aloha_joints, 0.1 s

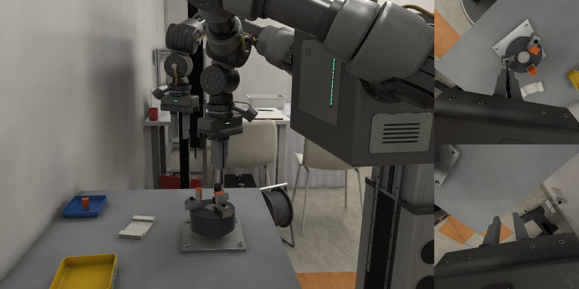R joints 124 51 -128 127 -69 11 107, 420 -350 201, 0 0 -100, 82 -57 0, 26. L joints 118 -21 -110 107 -54 17 -16, 331 -105 178, 0 0 -100, 82 58 0, 4. Torso joints 724. Base. Camera 460 784 457, -13 -96 -25, -99 13 0
[2.064, -0.362, -1.915, 1.872, -0.937, 0.295, -0.281, 0.04, 2.172, 0.882, -2.231, 2.224, -1.212, 0.188, 1.861, 0.24, 0.724, 0.000, 0.000, 0.000]

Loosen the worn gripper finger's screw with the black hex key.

[2.076, -0.370, -1.923, 1.875, -0.922, 0.298, -0.855, 0.00, 2.170, 0.882, -2.232, 2.223, -1.211, 0.187, 1.861, 0.24, 0.725, 0.000, 0.000, 0.000]
